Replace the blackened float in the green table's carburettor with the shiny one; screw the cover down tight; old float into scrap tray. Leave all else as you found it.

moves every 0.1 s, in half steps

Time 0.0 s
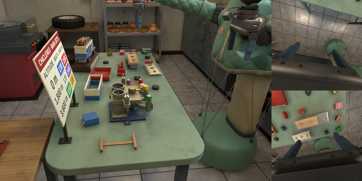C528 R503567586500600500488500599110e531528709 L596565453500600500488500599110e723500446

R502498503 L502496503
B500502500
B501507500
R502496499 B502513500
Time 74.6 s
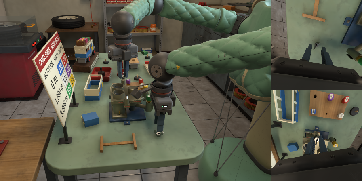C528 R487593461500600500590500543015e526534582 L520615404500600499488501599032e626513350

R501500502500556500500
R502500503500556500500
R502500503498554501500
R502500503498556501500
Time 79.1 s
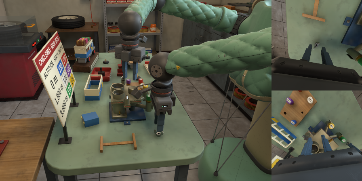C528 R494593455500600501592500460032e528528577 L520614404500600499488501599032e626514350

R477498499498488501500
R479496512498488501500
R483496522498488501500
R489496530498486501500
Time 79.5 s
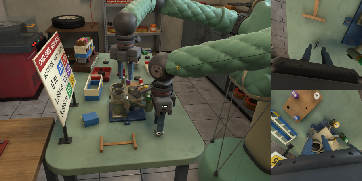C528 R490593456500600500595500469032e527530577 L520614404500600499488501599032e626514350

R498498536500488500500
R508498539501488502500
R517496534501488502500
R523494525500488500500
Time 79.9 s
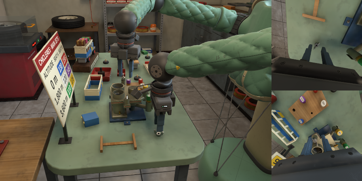C528 R490593463499600500597501478032e527530585 L520615404500600499488501599032e626514350

R526496513500488500500
R526498501500488500500
R525498490500488500500
R520496481499488498500
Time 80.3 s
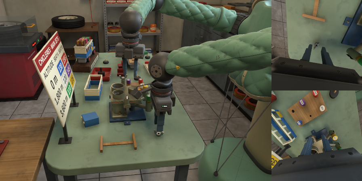C528 R495593464499600500599501487032e527529586 L520615404500600499488501599032e626514350

R513496474500488497500
R502498472500488500500
R496498471500486500500
R486498480500486500500
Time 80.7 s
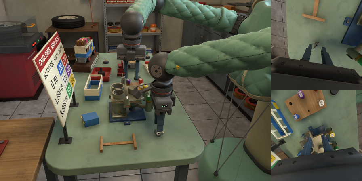C528 R496593458500600501600500496032e527530580 L520614404500600499488501599032e626514350

R480498492500488500500
R478498503498488501500
R478496513498488501500
R480496524498488501500
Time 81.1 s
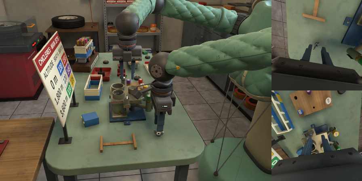C528 R491593457500600501600500505031e526532579 L520614404500600499488501599032e626514350

R486496532500488500500
R494498536500488500500
R496498540500488503500
R500500542501488502500
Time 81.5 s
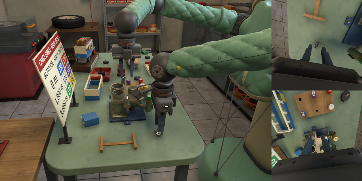C528 R491592461500600499599500516031e526533584 L521615403500600500488500599032e626514350

R506502543504490502500
R514506537506492501500e500500507
R522506531507492500500
R527506520509492499500
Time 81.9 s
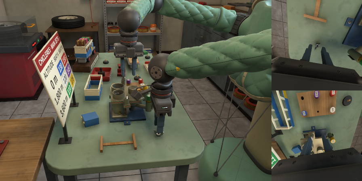C528 R493592463499600496596502526034e526532589 L520615403500600500487500599032e626513350

R522506504509494499500
R516504488509494499500
R509504481508492497500
R498506480505492497500
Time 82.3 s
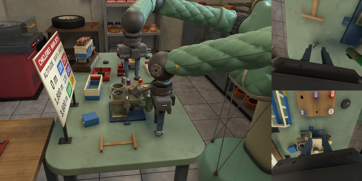C528 R496593461499600499594501533032e526532586 L520614405500600499488501599032e625514350

R487500482503490498500
R481498494502488499500
R476496505500488500500
R474494516500488503500
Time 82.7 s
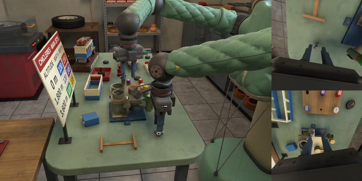C528 R492593459500600500591500542032e526534581 L520615404500600499488500599032e626514350

R477496523500490503500
R481502518500494500500
R487506506
R496506498
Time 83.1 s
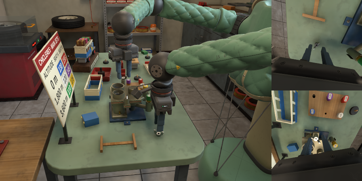C528 R488594461500600500589500546032e526535582 L520614404500600499488501599032e626514350

R500504500
R501502502
R502498503
hold
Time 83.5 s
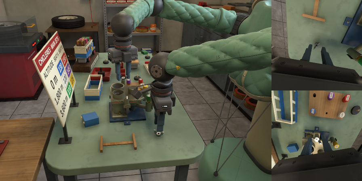C528 R487595461500600500589500546032e525536582 L520615404500600499488500599032e626514350

hold
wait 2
R503496500
R503496498
hold
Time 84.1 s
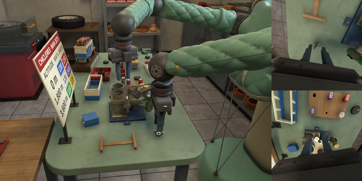C528 R488595460500600500589500546032e525536582 L520615404500600499488501599032e626514350

hold
hold
R502498506
R501498509500500500468
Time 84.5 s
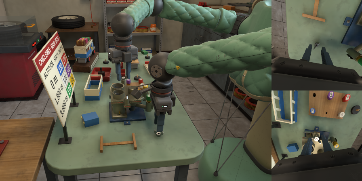C528 R488595461500600500589500546032e525536582 L520615404500600499488501599032e626514350

hold
hold
hold
hold
hold
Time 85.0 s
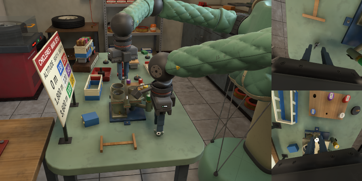C528 R487595461500600500589500546015e525536582 L520615404500600499488501599032e626514350

R504496502500506500500
R504496502500542500500
R504496502500582500500
R504496502500600500500e503488480
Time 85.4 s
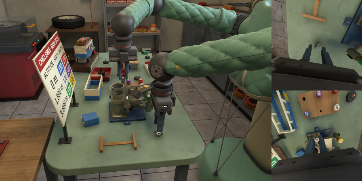C528 R487595461500600500600500507015e526534582 L520614404500600499488501599032e626514350

R503496500500600500500
R501496502500594500500
R501496502500586500500
R501496502500568500500
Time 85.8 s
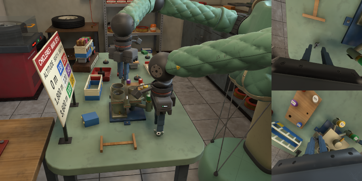C528 R488595461500600500583500444015e527530582 L520614404500600499488501599032e626514350

R501496502501554502500
R501496502501544502500
R500496503500540500500
R500496503498538501500
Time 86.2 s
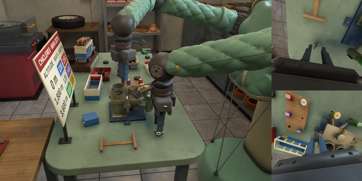C528 R488595461501600501560500420015e527528581 L520615404500600499488501599032e626514350

R500496503498536501500
R500496503500536500500e502496482
R500496503500538500500
R500496503501538502500
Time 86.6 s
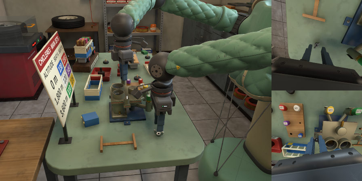C528 R488595461501600500536500407015e528526581 L520614404500600499488501599032e626514350

R500496503501536502500
R500496503501536502500
R500496503501536502500
R501496504501536502500
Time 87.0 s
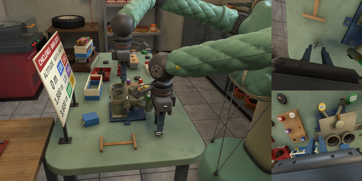C528 R488595461501600500509500400015e529524580 L520615404500600499488501599032e626514350

R499496506501536502500
R499496506501538502500
R499496506501538502500
R499496506501536502500
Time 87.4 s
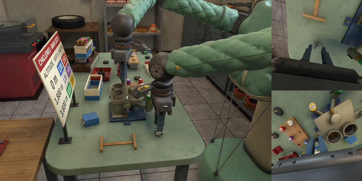C528 R488595460501600500480500402015e529522580 L520614404500600499488501599032e626514350

R499496506501536502500
R499496506501536502500
R499496506501536502500
R499496506501536502500
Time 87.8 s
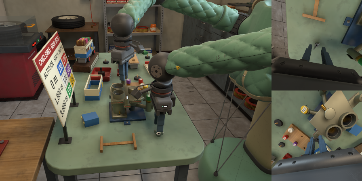C528 R488595460501600500455500411015e530520579 L520615404500600499488501599032e626514350

R499496506501536502500
R500496507501538502500
R500496507500538500500
R500496507500536500500
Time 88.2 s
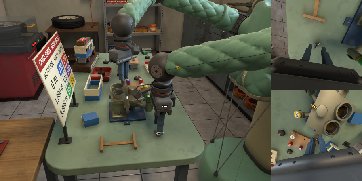C528 R488595460501600499432500427015e531518579 L520615404500600499488500599032e626514350

R500496507503534500500
R500496507503522500500
hold
hold
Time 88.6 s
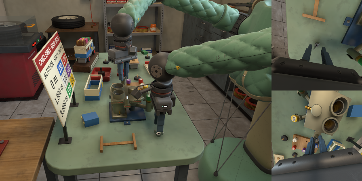C528 R488595460501600500423500437015e531516578 L520615404500600499488501599032e626514350

R502496503500500500500
hold
hold
hold
R502496503500500500500
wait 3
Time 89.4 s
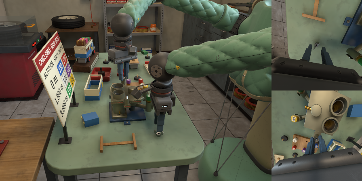C528 R488595460501600499422500437015e531516578 L520615404500600499488501599032e626514350

R504496502500500500533
R502496503
R502496506500498500500
R500496507
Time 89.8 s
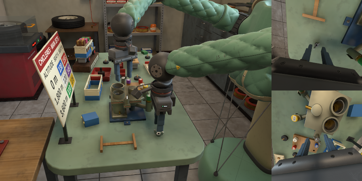C528 R488595461501600500423500437048e531516578 L520614404500600499488501599032e626514350

hold
R501494502
R501490502501498502500
R501488502501472502500
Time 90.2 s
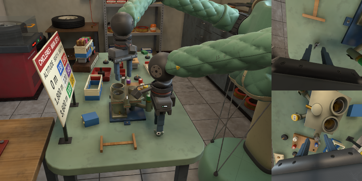C528 R488594461500600500425500434048e531516578 L520615404500600499488501599032e626514350

R502490503500430500500
R502494503500404500500
R502496503500396500500
R501498502500394500500
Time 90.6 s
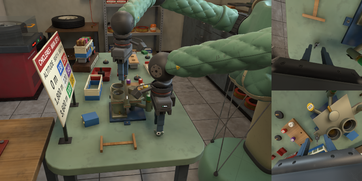C528 R488594461500600500485501401048e529521580 L520615404500600499488501599032e626514350

R503498500500394500500
R503496500500396500500e491534491
R502496503500398500500
R502496503498396501500
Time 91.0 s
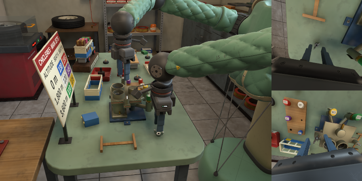C528 R487594461500600501551501414048e528527581 L520615404500600499488501599032e626514350

R502498503498396501500
R501498502500396500500
R501498502500396500500e493528483
R501498502500394500500
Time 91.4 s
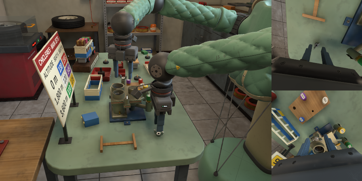C528 R487594461500600500599500485048e526532582 L520615404500600499488501599032e626514350

R502498503500396500500
R502500503500394500500
R501500502500396500484
R501500502500424500500
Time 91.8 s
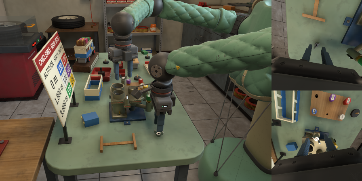C528 R487595461500600500582500557048e525536582 L520615404500600499488501599032e626514350

R501502502500466500500
R504502502
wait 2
R501496502
hold
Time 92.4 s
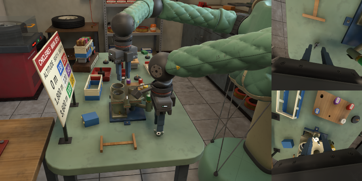C528 R488595461500600500577500563032e525538582 L520614404500600499488501599032e626514350

hold
R502496503498500501468
hold
hold
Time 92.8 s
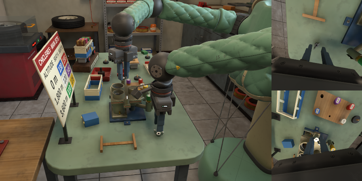C528 R487595461499600500577501563015e525538583 L520615404500600499488501599032e626514350

hold
hold
R504498502502526499500
R504498502502568499500e502494479
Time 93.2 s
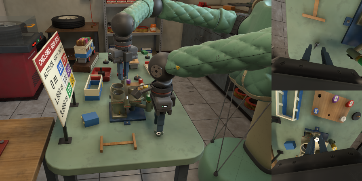C528 R487595461499600500586501551015e525537583 L520614404500600499488501599032e626514350

R504498502500594500500
R504498502500600500500
R502498503500600500500
R502498503500592500500
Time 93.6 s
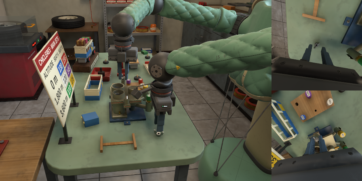C528 R487595461499600500598501482015e526533582 L520615404500600499488501599032e626514350

R502498503500576500500
R502498503500560500500e502496486
R502498503500546500500
R502498503500540500500
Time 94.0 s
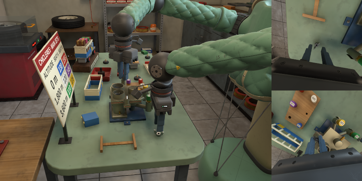C528 R488595461500600501582501442015e527530582 L520615404500600499488501599032e626514350

R502498503500538500500
R502498503500538500500
R502498503500538500500
R502498503500538500500
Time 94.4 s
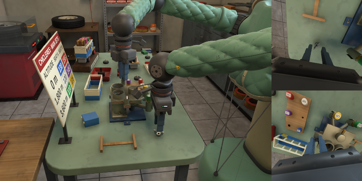C528 R488595461500600500562500422015e527529581 L520615404500600499488501599032e626514350

R502498503500536500500
R502498503500536500500
R502498503500538500500
R502498503500538500500
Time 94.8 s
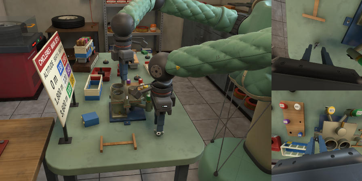C528 R488595461500600500539500408015e527528581 L520615404500600499488501599032e626514350

R502498503500532500500
R502498503500522500500
R501498504500516500500
R501498504501514502500
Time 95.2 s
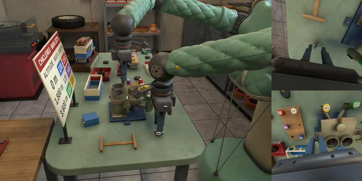C528 R488595461500600500525500403015e528527581 L520614404500600499488501599032e626514350

R501498504501514502500
R502498503501514502500
R502496503500500500500
hold
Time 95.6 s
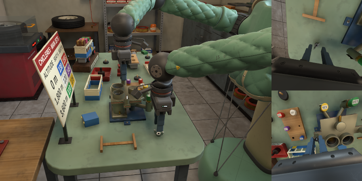C528 R488595461500600500521500402015e528526581 L520615404500600499488501599032e626514350

hold
hold
hold
L503512500
L503530500
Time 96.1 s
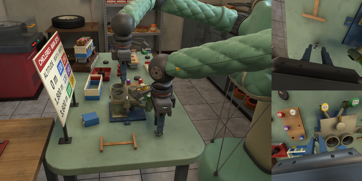C528 R488595461500600500521500402015e528527581 L520617404500600499488500599032e626514350

L503536500500498500500
L504530502
L502514503
L502502503
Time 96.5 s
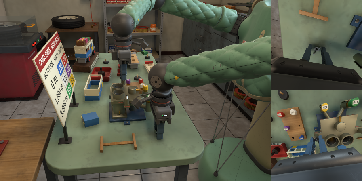C528 R488595461500600500521500402015e528527581 L520623404500600500487500599032e624516350

hold
L503496500500500500468
hold
hold
hold
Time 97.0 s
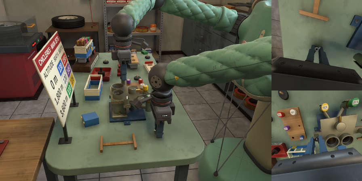C528 R488595461500600500521500402015e528527581 L520623404500600500487500599015e624516350

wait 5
L504496502
hold
hold
L501496502
R502496503500500500500
hold
hold
hold
R502496503500500500517
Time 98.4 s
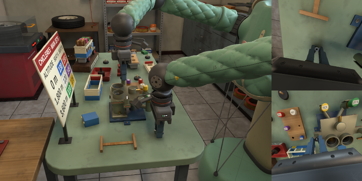C528 R488595461500600500521500402015e528527581 L521623404500600500487500599015e624516350

hold
hold
hold
hold
L503480500
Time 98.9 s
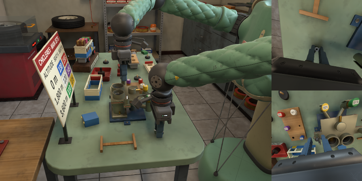C528 R488595461500600500521500402032e528527581 L521623404500600500487500599015e624516350

L503458500500498500500
L502430503500494500500
L501408504500494500500
R502482503 L495396506500494500500
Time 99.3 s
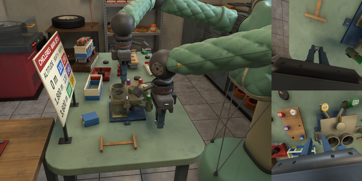C528 R488595461500600500521500402032e528527581 L521610404500600500484500599015e628512350

R502464503 L486396512500492500500
R504442509 L464412526502490499500e462468532
R507426520 L440430543500490500500e430466547
R516436547 L425452553499492498500e411468558
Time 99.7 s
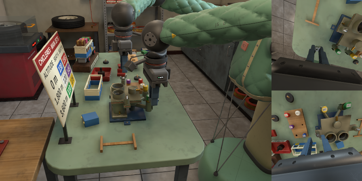C528 R488585463500600500521500402032e529521583 L513591409500600500477500597015e624503356

R527454576 L414460559500492500500
R535472593500498500500 L420480557500492500500
R537474594 L430494550500492503500
R537476587 L456512531500494503500
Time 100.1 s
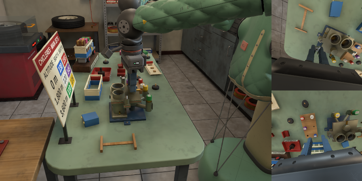C528 R494577480500600499522499403032e532516602 L495587420501600500472500596015e607497368

R534478579 L484526512
R527484562 L500520500501498502500
R518488546
R510494525 L501498502
